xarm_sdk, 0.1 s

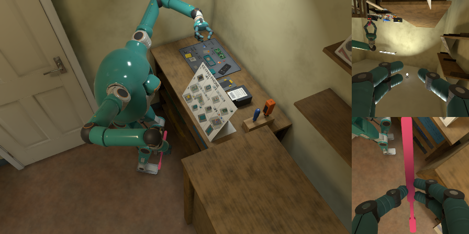R 327 -492 1161, 2 28 -96, 100 0 3, 7, tips 0 -12 145, 12 12 146, -12 12 146. L 438 213 1281, 35 -94 -1, 94 35 -1, 22, tips 0 20 146, 12 -19 147, -12 -19 147. Base. Camera 535 -1060 2275, -13 56 -82, 98 19 -3
right.set_servo_cartesian([326.6, -491.7, 1161.4, 178.5, -16.4, 90.4])
right.set_gripper_position(45)
right.move_thumb(0.0, -11.7, 144.8)
right.move_index(11.5, 12.1, 146.1)
right.move_middle(-11.5, 12.2, 146.1)
left.set_servo_cartesian([437.9, 212.6, 1281.0, -134.4, 89.0, 156.1])
left.set_gripper_position(151)
left.move_thumb(0.0, 20.3, 145.8)
left.move_index(11.5, -19.2, 147.1)
left.move_middle(-11.5, -19.4, 146.7)
base.move(0.0, 0.0, 0.0)

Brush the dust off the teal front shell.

right.set_servo_cartesian([327.3, -492.0, 1161.3, 178.5, -16.5, 90.4])
right.set_gripper_position(0)
right.move_thumb(0.0, 12.9, 131.3)
right.move_index(11.5, -8.8, 136.1)
right.move_middle(-11.5, -8.7, 136.2)
left.set_servo_cartesian([438.7, 212.2, 1281.1, -135.8, 89.0, 154.6])
left.move_thumb(0.0, 20.4, 145.8)
left.move_index(11.5, -19.3, 147.1)
left.move_middle(-11.5, -19.3, 147.1)
base.move(13.3, -27.2, 5.2)
